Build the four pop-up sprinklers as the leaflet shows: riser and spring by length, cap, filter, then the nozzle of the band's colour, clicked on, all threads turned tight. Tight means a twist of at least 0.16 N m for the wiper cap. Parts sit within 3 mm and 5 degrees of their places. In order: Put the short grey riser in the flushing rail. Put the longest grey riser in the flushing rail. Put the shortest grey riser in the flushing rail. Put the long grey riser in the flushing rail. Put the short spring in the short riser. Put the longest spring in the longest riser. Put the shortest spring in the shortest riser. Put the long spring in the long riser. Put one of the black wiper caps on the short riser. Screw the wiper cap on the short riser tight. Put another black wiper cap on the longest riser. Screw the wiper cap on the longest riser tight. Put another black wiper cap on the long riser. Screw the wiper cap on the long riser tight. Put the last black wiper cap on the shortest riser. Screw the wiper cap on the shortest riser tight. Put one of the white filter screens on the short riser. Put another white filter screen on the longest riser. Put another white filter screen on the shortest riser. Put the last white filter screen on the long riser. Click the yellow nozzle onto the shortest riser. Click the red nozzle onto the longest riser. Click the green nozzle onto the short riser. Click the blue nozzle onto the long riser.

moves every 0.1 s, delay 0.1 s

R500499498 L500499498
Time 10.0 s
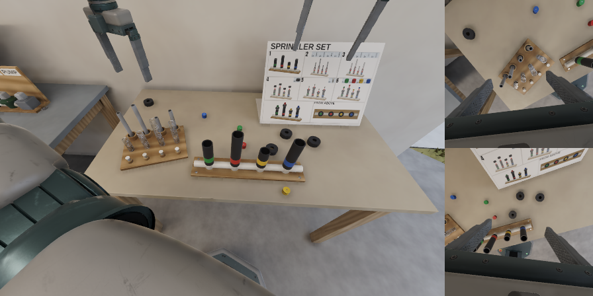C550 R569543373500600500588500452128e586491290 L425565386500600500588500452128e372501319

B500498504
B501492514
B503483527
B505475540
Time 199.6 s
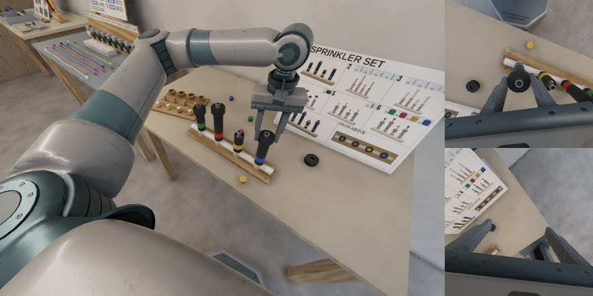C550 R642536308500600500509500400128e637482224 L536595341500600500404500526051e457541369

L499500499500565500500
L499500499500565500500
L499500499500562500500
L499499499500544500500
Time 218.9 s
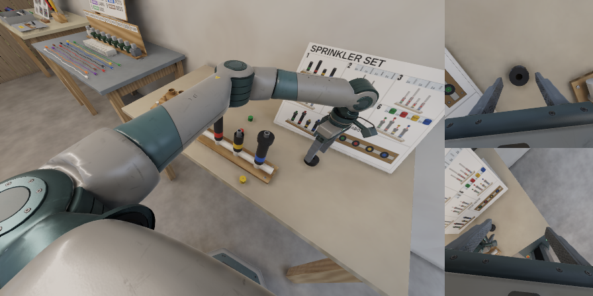C550 R641536308500600500509500400128e636482224 L592627347500600500414500448078e507554352

L499509499e503504498
L499518499
L498523499
L498521500
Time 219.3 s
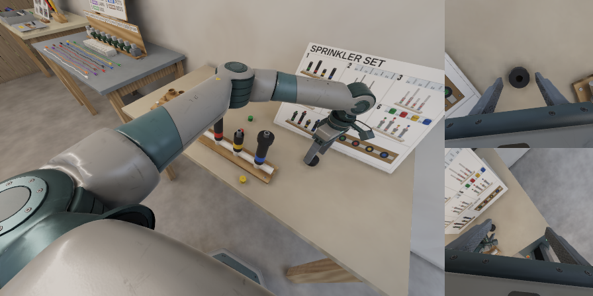C550 R641536308500600500509500400128e636482224 L592631347500600500414500448078e507555352

L498514500
hold
hold
hold
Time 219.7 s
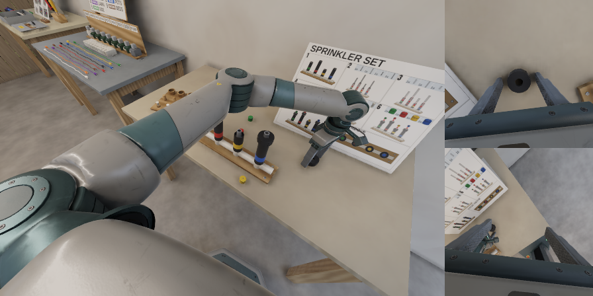C550 R641536308500600500509500400128e636482224 L591636347500600500414500448078e507558352

hold
hold
hold
L499499500
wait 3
L499499500500500500466
hold
hold
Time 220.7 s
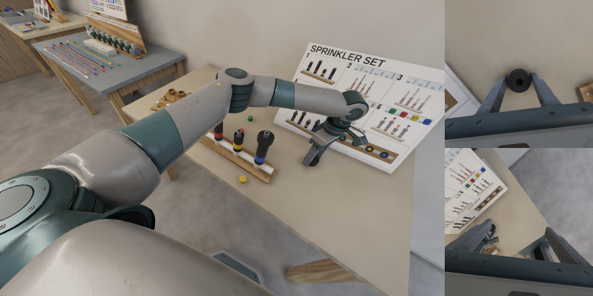C550 R641536308500600500509500400128e636482224 L591636348500600500414500448050e507558352

hold
L498491499500499500500
L498479500500498500493
L493465504500494499504
L484458510500488500500e485477510
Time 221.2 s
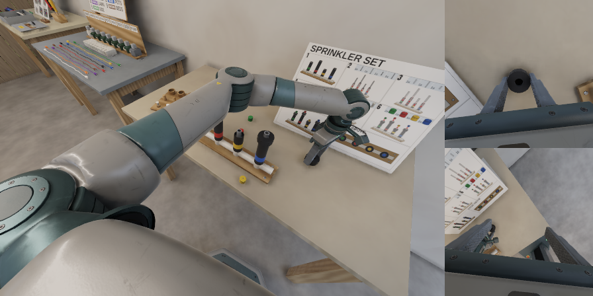C550 R641536308500600500509500400128e636482224 L591634348500600500415500448050e507557352

L472457517500482500500e474474516
L462460523499478500500
L455465524499477500500
L449470524499477500500
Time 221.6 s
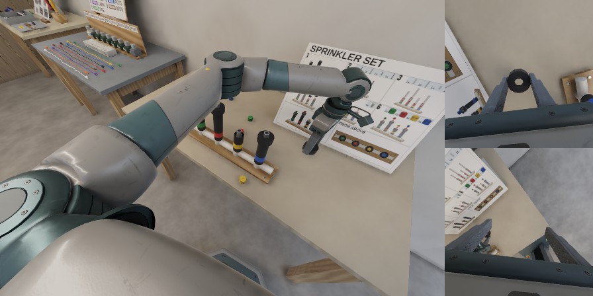C550 R641536308500600500509500400128e636482224 L584620353501600501426501433050e498549357

L446474520500477501500
L443476517500477501500e448485517
L441477513500477501500
L440479508499477501500
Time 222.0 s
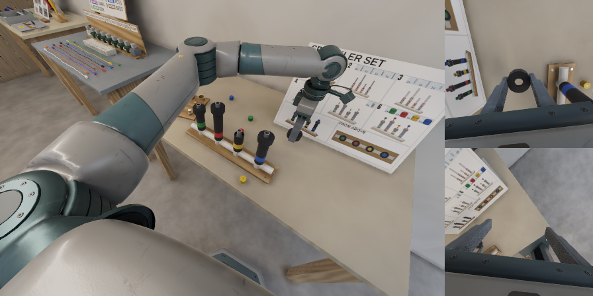C550 R641536308500600500509500400128e636482224 L567611360501600501447501415050e481543364

L439480503499477500500
L439481497499477501500
L439482492499477501500
L440482488499478501500e447488501
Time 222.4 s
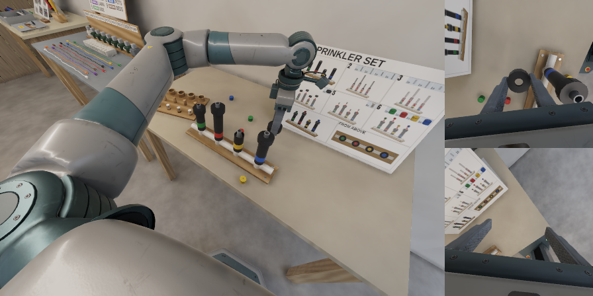C550 R642536308500600500509500400128e636482224 L547604362501600501472501404050e461540368

L446485486499480501500
L455488485499483501500
L470492488499488501500
L484495493
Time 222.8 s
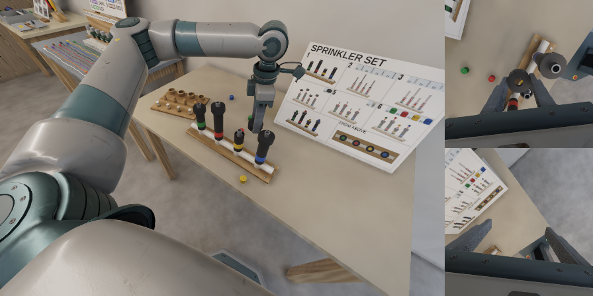C550 R642535308500600500509500400128e636482224 L527598358501600500498500400050e441535368

L494498497
hold
hold
hold
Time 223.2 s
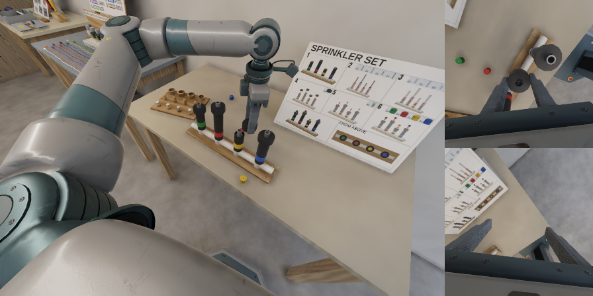C550 R642535308500600500509500400128e636482224 L524597357500600500502500400050e440535368

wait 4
L490500498
L482501498
L476504498
L478506498
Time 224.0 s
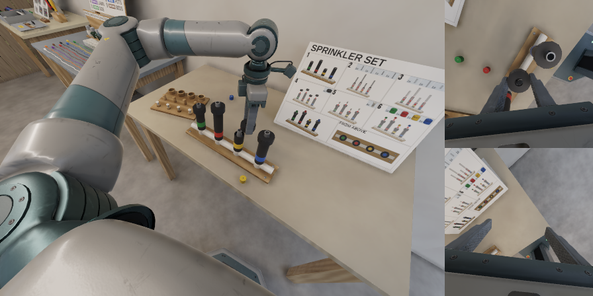C550 R642535308500600500509500400128e636482224 L522597356500600500502500400050e438535368

L484509499
L491511499
L497510499
L499507499
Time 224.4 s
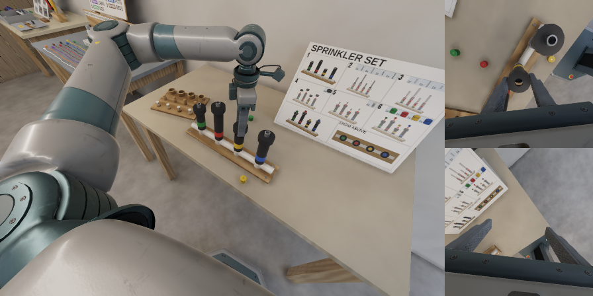C550 R642535308500600500509500400128e636482224 L516600356500600500502500400050e432537367

L499504499
L499503499
L499503499
L500503499
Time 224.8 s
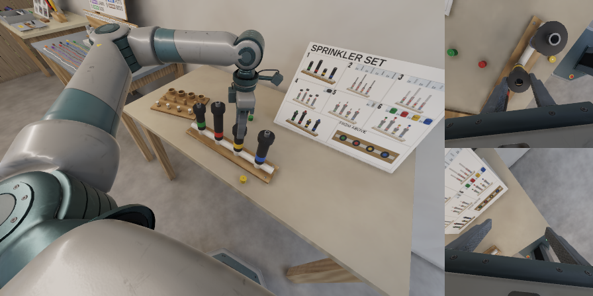C550 R642535308500600500509500400128e636482224 L516603356500600500502500400050e432538368

L500505499
L500506499
hold
hold
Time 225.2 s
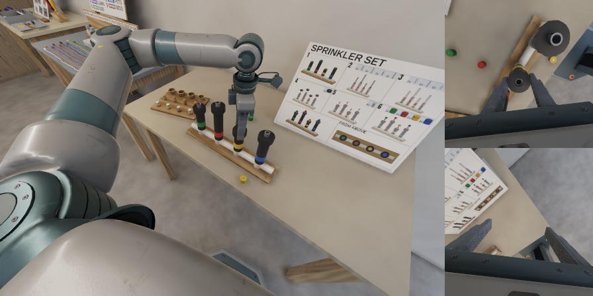C550 R642535308500600500509500400128e636482224 L516604356500600500502500400050e432539368

L499500499
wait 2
L499501499
L499503500501503500500
L499503499500522500500
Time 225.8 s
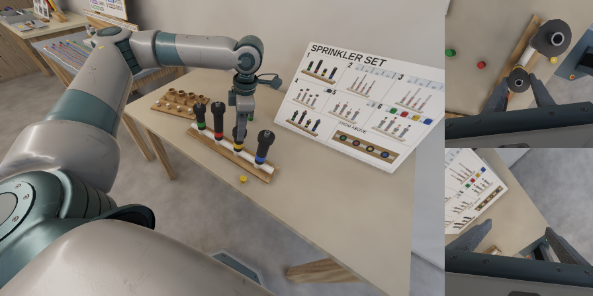C550 R642535308500600500509500400128e636482224 L516605356500600500502500400050e432540368

L499502499500543500500e501503501
Re501499503 L499500499500560500500
L499500499500566499500e500502500
L499500499500567500500
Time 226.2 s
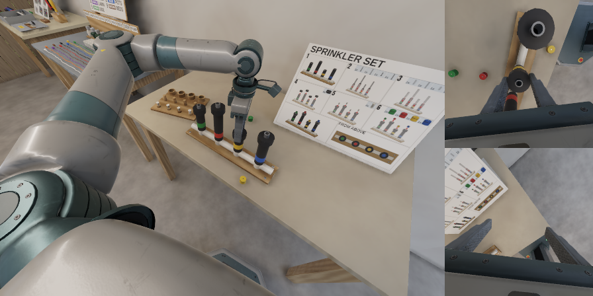C550 R642536308500600500509500400128e637483224 L516608356500600500454500411050e432543368

L499500499500567500500
L499500499500568500500
L499500499500568500500e501502500
L499500499500568500500
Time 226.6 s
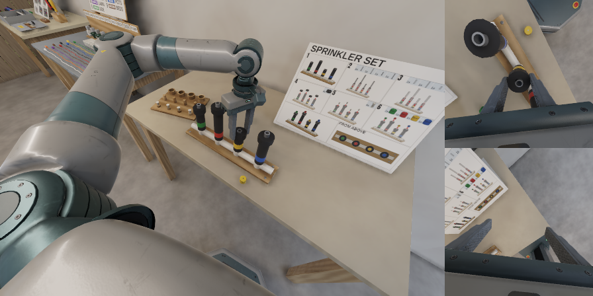C550 R642536308500600500509500400128e636482224 L516607356500600500407500462050e432543368

L499500499500568500500
L499500499500568500500
L499500499500567500500e501504501
L499500499500567500500
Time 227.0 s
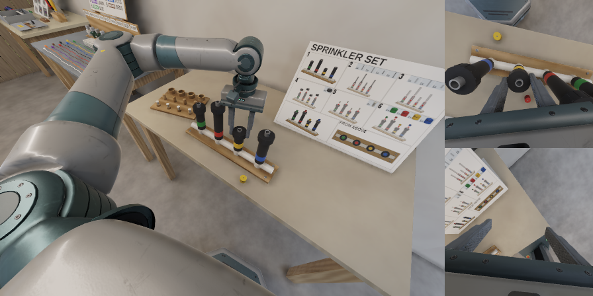C550 R642534308500600500509500400128e636482224 L516606356500600500409500541050e432542368

L498500499500564500500
L498500499500546500500
hold
hold
